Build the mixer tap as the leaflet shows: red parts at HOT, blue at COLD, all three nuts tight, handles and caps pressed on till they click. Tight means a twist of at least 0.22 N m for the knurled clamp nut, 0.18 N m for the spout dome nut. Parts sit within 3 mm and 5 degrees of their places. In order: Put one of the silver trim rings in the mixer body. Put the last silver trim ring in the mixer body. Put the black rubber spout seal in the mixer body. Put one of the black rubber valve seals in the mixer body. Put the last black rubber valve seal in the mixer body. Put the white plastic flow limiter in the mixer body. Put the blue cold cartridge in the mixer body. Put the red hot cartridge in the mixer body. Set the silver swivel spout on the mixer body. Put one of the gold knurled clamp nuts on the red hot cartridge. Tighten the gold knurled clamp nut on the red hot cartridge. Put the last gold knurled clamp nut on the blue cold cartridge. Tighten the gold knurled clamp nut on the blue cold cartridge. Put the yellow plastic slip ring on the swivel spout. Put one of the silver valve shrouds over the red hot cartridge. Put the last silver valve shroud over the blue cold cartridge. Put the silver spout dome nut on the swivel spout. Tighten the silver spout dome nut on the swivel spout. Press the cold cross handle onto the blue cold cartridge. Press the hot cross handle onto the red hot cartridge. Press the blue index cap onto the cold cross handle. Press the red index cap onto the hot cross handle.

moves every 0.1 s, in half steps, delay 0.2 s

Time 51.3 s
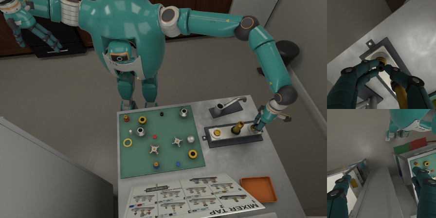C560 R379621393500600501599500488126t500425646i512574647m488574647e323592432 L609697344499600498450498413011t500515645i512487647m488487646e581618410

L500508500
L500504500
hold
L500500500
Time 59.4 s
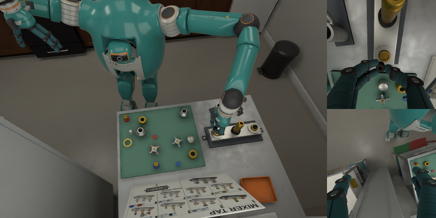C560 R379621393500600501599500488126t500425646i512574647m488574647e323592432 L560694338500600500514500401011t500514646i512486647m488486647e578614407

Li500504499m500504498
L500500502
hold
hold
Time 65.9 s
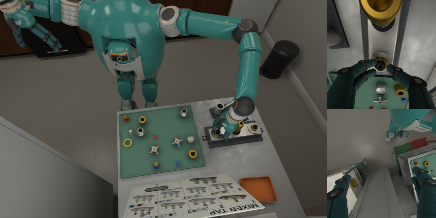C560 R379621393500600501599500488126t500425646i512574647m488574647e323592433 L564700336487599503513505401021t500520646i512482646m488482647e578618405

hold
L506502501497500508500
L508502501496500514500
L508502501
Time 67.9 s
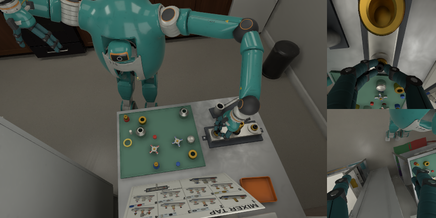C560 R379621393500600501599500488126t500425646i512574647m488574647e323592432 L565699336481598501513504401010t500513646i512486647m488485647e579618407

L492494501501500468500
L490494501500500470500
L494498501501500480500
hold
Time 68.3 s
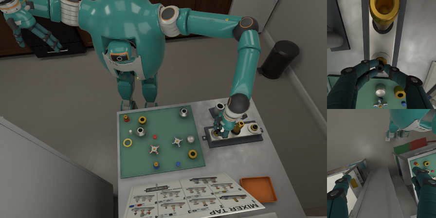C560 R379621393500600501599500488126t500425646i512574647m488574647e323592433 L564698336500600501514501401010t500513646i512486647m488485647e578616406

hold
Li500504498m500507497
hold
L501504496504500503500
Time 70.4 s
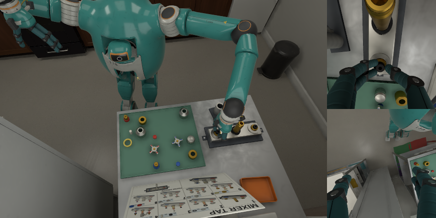C560 R379621393500600501599500488126t500425646i512574647m488574647e323592432 L564700336504600505514505401016t500516646i512484647m488483646e576617402

Lt500502499m500501500
hold
L494490501
L484472502
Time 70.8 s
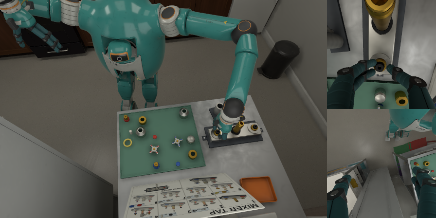C560 R379621393500600501599500488126t500425646i512574647m488574647e323592432 L564700336504600505514505401022t500520646i512481647m488480647e576617402

L457464502
L427476503500500502500
L405490502
L396500505
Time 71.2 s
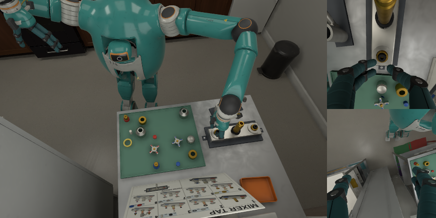C560 R379621393500600501599500488126t500425646i512574647m488574647e323592433 L557694336504600505514504401021t500520645i512482647m488481647e576615402

L394502505
L396502503500500502500
L398504503e470500459
L396506505500500502500e464500456
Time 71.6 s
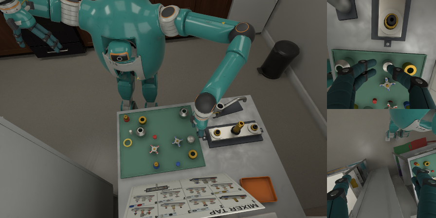C560 R379621393500600501599500488126t500425646i512574647m488574647e323592432 L535694337504600505514504401021t500520645i512482647m488481647e572615396

L394504505e458502453
L396502503498500502500e454504453
L396504503e451506450
L398504503e446508452
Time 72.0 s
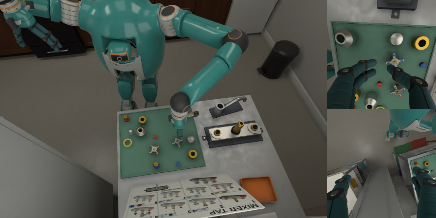C560 R379621393500600501599500488126t500425646i512574647m488574647e323592433 L512695337503600504514503401021t500520645i512482647m488481647e564616387

L396502503500500502500e440508453
L396502503e434506456
L396506505500500502500e430508455
L398504503498500502500e427508459
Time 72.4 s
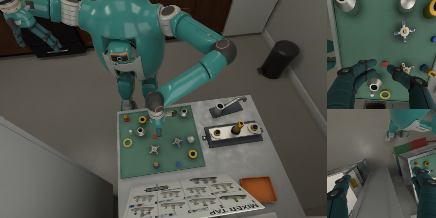C560 R379621393500600501599500488126t500425646i512574647m488574647e323592432 L490696338502600503514503401021t500520645i512482647m488481647e552617376

L400510504e425512463
L405512500e424512469
L423520501
L449528503498502502500
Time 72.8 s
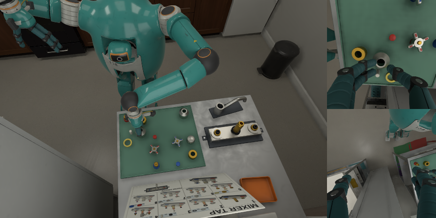C560 R379621393500600501599500488126t500425646i512574647m488574647e323592432 L468697339501600502514502401021t500520645i512482647m488481647e536619367

L476524500
L492514501500500502500
hold
hold
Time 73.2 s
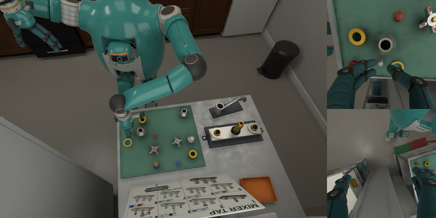C560 R379621393500600501599500488126t500425646i512574647m488574647e323592432 L458702339501600501513501401021t500520645i512482647m488481647e525623364

hold
L500510498498500500500t500499500i500501500m500501500
L498520498t500494498i500505499m500505499
L498522500t500499500i500501500m500501500
L498516500t500493498i500505499m500505499
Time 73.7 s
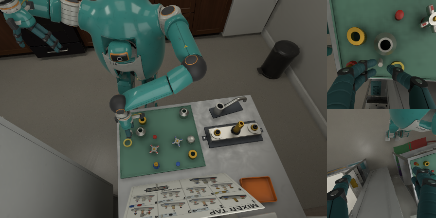C560 R379621393500600501599500488126t500425646i512574647m488574647e323592432 L458704339501600501514501401020t500520645i512482646m488482647e525623364

L500514500t500499501i500501500m500501500
L500510500t500497499i500503499m500503499
L500506500t500502501i500499500m500499500
Li500499501m500499501
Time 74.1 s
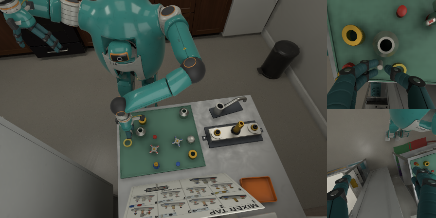C560 R379621393500600501599500488126t500425646i512574647m488574647e323592432 L458707339500600501514501401012t500515644i512485646m488485646e524626363

Li500499501m500499501
hold
Lt500497500i500504500m500504500
Lt500496500i500505500m500505500
Li500505500m500505500
Lt500496500i500505500m500505500
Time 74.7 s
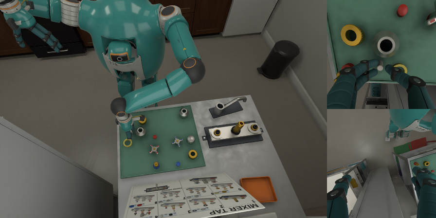C560 R379621393500600501599500488126t500425646i512574647m488574647e323592432 L458708339500600501514501401013t500516645i512485647m488485647e524626363

Lt500496501i500505500m500505500
Lt500498501i500505500m500505500
Lt500499499i500501499m500502499
Lt500497498i500502498m500503498
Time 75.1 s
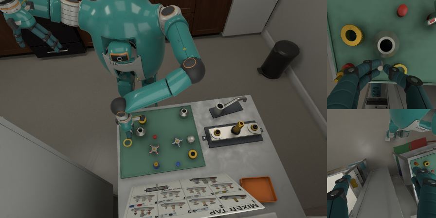C560 R379621393500600501599500488126t500425646i512574647m488574647e323592432 L458708339500600501514501401004t500512646i512491647m488490647e524626363

L500500500
L500492500t500495498i500503499m500504499
L502482500
L508464499
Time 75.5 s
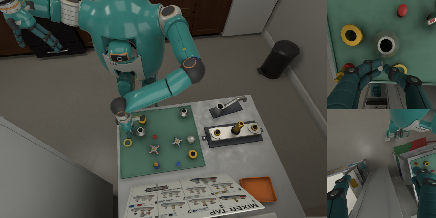C560 R379621393500600501599500488126t500425646i512574647m488574647e323592432 L458708339500600501514501401003t500512645i512492646m488491647e524626363

L516450500
L538440502
L564438501
L587452501
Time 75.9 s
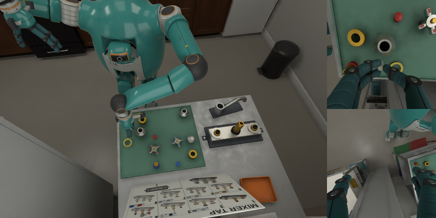C560 R379621393500600501599500488126t500425646i512574647m488574647e323592432 L460701339500600500514500401002t500511645i512492647m488492647e527622364

L601470501
L605482501
L605482501500498500500e577482552
L607482502e572482557
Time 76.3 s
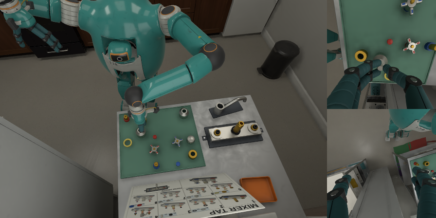C560 R379621393500600501599500488126t500425646i512574647m488574647e323592432 L477690339500600500514500401002t500511645i512492647m488492647e543616371

L605482501e566486558
L605484501e560490557
L607484500
L607484500
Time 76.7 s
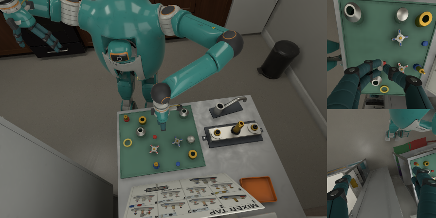C560 R379621393500600501599500488126t500425646i512574647m488574647e323592433 L497687339500600500514500401002t500511645i512492647m488492647e559613383

L605482499
L607482500
L605482499
L605484499
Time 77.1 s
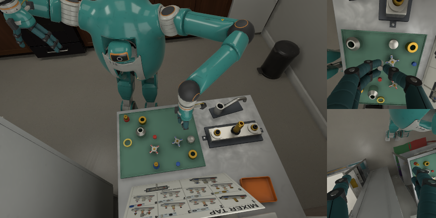C560 R379621393500600501599500488126t500425646i512574647m488574647e323592432 L521683339500600501514500401002t500511645i512492647m488492647e570611396

L605482499
L607482500
L609482500
L607484500498500500500
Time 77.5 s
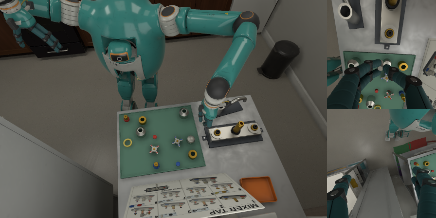C560 R379621393500600501599500488126t500425646i512574647m488574647e323592432 L546679339500600501514501401002t500511645i512492647m488492647e577611406

L607484500
L603482499
L595486498500500498500
L571500498
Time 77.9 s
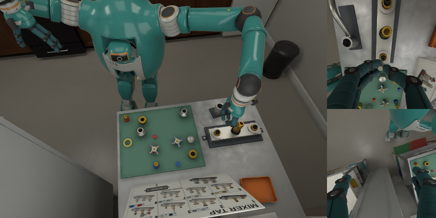C560 R379621393500600501599500488126t500425646i512574647m488574647e323592432 L570675339500600500514500401002t500511645i512492647m488492647e580610413

L542514500
L518514501
hold
L500500500
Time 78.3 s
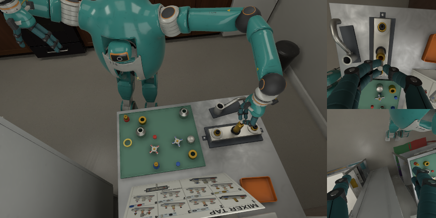C560 R379621393500600501599500488126t500425646i512574647m488574647e323592432 L585675340500600501514501401002t500511645i512492647m488492647e580611414

hold
hold
L500502498e499494496
L502506498503500505500e495496491
L502510500505500507500
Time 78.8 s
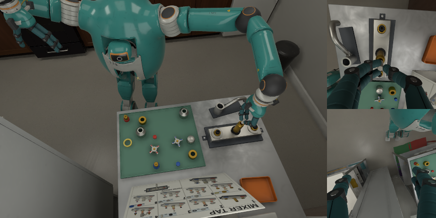C560 R379621393500600501599500488126t500425646i512574647m488574647e323592432 L586675340500600501514501401002t500511645i512492647m488492647e580611414

L502512502503500505500
L502510500502500502500
L502510500
L500512500
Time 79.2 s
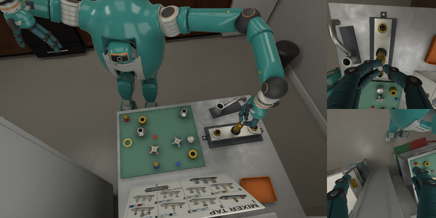C560 R379621393500600501599500488126t500425646i512574647m488574647e323592432 L586677340497600503514504401002t500511645i512492647m488492647e579611412

L498512500
L498512500
L500510500
L500510500
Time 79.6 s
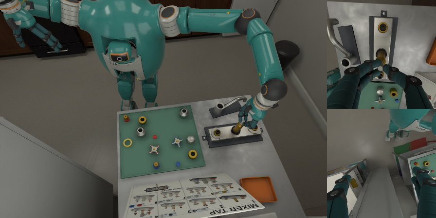C560 R379621393500600501599500488126t500425646i512574647m488574647e323592432 L586679340497600504514504401002t500511645i512492647m488492647e579612411

L500512500
L500510500
hold
hold
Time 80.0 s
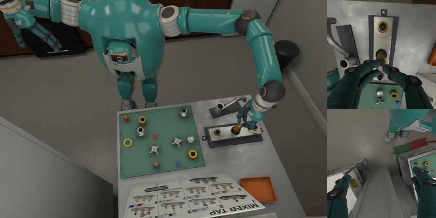C560 R379621393500600501599500488126t500425646i512574647m488574647e323592432 L586682340497600504514504401002t500511645i512492647m488492647e579612411

Lt500496499i500503499
Lt500500499i500500499m500500499
Lt500506500i500493500m500493499
Lt500510500i500488500m500489499
Lt500510501i500488501m500488500
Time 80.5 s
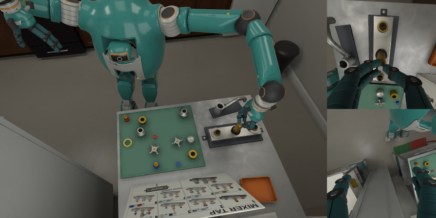C560 R379621393500600501599500488126t500425646i512574647m488574647e323592432 L586682340497600504514504401003t500512645i512491646m488491647e579612411

Lt500506500m500492500
hold
Li500499500m500499500
L500496500
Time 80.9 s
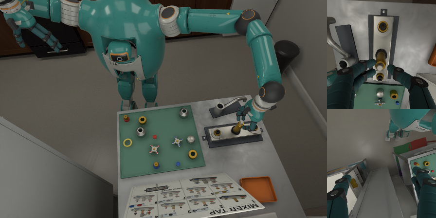C560 R379621393500600501599500488126t500425646i512574647m488574647e323592432 L586682340497600504514504401024t500521646i512480647m488480646e579613411

L492480497
L481464491
L451476479
L422496466
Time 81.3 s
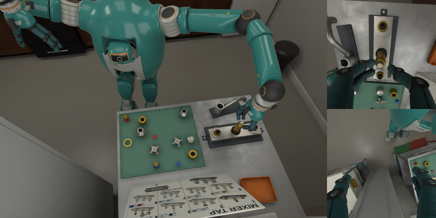C560 R379621393500600501599500488126t500425646i512574647m488574647e323592432 L585680339497600504514504401025t500522645i512479647m488479646e579612411

L408512462
L405516460498500500500
L405518460
L405518462e469502449
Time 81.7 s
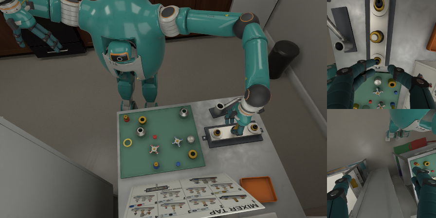C560 R379621393500600501599500488126t500425646i512574647m488574647e323592432 L569679332497600503514504401025t500522645i512479647m488479646e577612406

L405518460500500498500
L407518460
L405520460
L407518460498500500500
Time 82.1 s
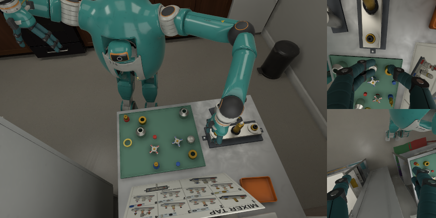C560 R379621393500600501599500488126t500425646i512574647m488574647e323592433 L551683325498600503514503401025t500522645i512479647m488479646e570613395

L407518460
L409518460
L405518460498500500500
L405518460
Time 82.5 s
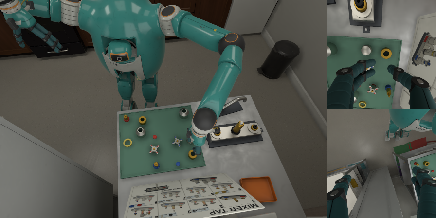C560 R379621393500600501599500488126t500425646i512574647m488574647e323592432 L528688315499600502514503401025t500522645i512479647m488479646e560616383

L407516460498500498500
L407516460
L411518461
L418520464498500500500
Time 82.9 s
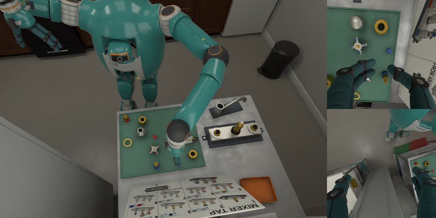C560 R379621393500600501599500488126t500425646i512574647m488574647e323592432 L508691307500600502514502401025t500522645i512479647m488479646e545620372

L439522473
L460522482
L483516491
hold
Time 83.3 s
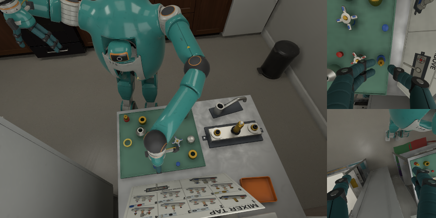C560 R379621393500600501599500488126t500425646i512574647m488574647e323592432 L492696300500600502515502401025t500522645i512479647m488479646e528625364

hold
L500500500
hold
hold
L500512502
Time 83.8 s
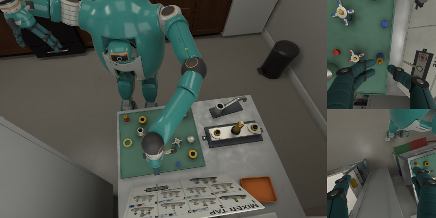C560 R379621393500600501599500488126t500425646i512574647m488574647e323592432 L491697299500600501515501401025t500522645i512479647m488479646e526626364

L499526504500502498500
L500534502
L500532500
L500530500
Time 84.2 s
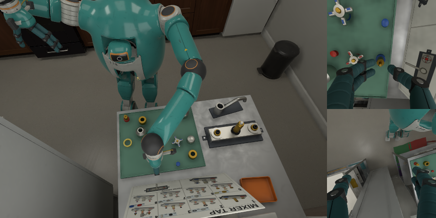C560 R379621393500600501599500488126t500425646i512574647m488574647e323592432 L491701300501600502514502401025t500522645i512479647m488479646e526628364

L500526500
L500520500
L500514500
L500508500
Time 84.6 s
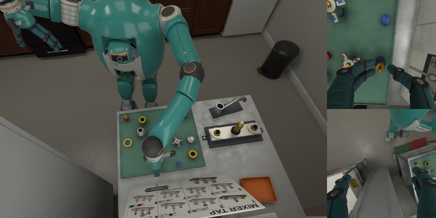C560 R379621393500600501599500488126t500425646i512574647m488574647e323592432 L491707300501600502514502401025t500522645i512479647m488479646e525631363

hold
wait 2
Lt500496500i500506499m500504500
hold
Lt500496500i500505500m500504500
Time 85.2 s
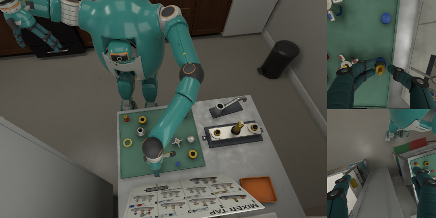C560 R379621393500600501599500488126t500425646i512574647m488574647e323592432 L491709300501600502514501401025t500522645i512479647m488479646e524632363

Lt500496500i500504500m500504500
Lt500496500i500504500m500504500
Lt500496500i500501500m500504500
Lt500501500i500499500m500504500
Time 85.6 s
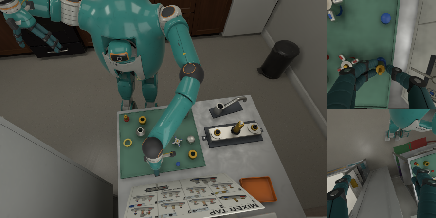C560 R379621393500600501599500488126t500425646i512574647m488574647e323592432 L491709300501600502514502401016t500517645i512484647m488483646e524632363

Lt500501500m500502500
Lt500497499i500504499
Lt500493498i500506498m500504498
L500496498t500495499i500504499m500502499
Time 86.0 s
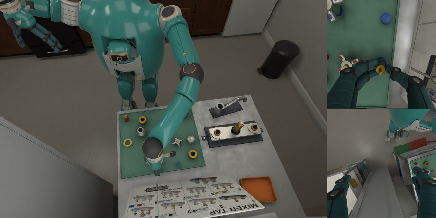C560 R379621393500600501599500488126t500425646i512574647m488574647e323592432 L491709300501600502514501401014t500516646i512485647m488486647e524632363

L500488500i500504499m500503499
L509480505t500495498i500505498
L524474514m500504498e533472509
L547474523t500494497i500506498
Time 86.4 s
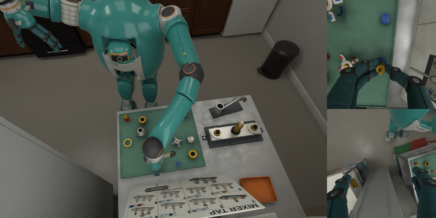C560 R379621393500600501599500488126t500425646i512574647m488574647e323592432 L491708300501600502514502401012t500515646i512486647m488487646e525632363

L568476534t500494498
L583478542m500504499
L588480547t500493498
L588480547i500507498m500505498
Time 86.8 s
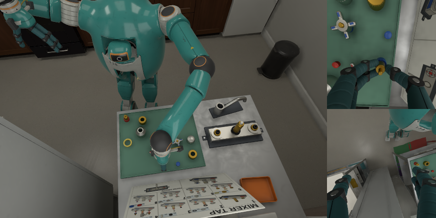C560 R379621393500600501599500488126t500425646i512574647m488574647e323592432 L500702304501600501514501401011t500515645i512486646m488487646e536626367

L586480545t500492497m500506498
L586480545502498502500
L586482545
L588480545502500500500
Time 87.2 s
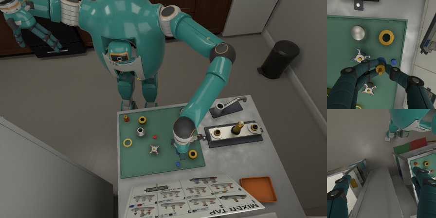C560 R379621393500600501599500488126t500425646i512574647m488574647e323592432 L519697314501600501514500401010t500514645i512486647m488487646e554621377

L587480543
L589480543
L588480545
L586482545
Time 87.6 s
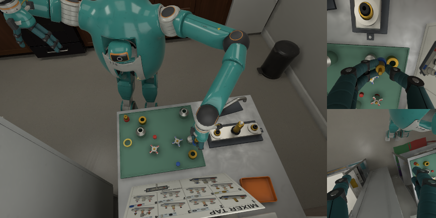C560 R379621393500600501599500488126t500425646i512574647m488574647e323592432 L538693323500600501514501401010t500514645i512486647m488487646e567617390

L583484542
L568492532
L543506521
L523512511
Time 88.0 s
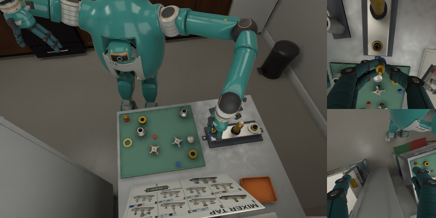C560 R379621393500600501599500488126t500425646i512574647m488574647e323592432 L557689333500600501514501401010t500514645i512486647m488487646e576614403

hold
hold
L500500500
hold
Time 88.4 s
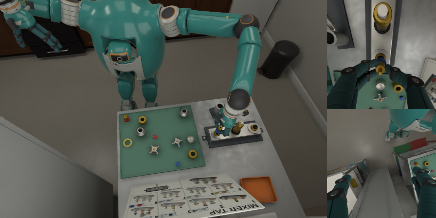C560 R379621393500600501599500488126t500425646i512574647m488574647e323592432 L563690336500600502514502401010t500514645i512486647m488487646e578614406

hold
L500502500
L500506500500500498500
L500508500501500496500
L500510500
L500510502500500498500
